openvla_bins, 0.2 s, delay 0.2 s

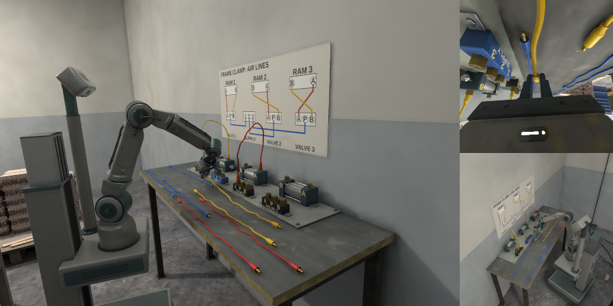R -135 115 1344, -27 62 74, -78 30 -54, 13. Base. Camera 429, -4 -98 -20

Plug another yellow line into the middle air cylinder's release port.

140 114 129 128 119 90 1 128 128 128
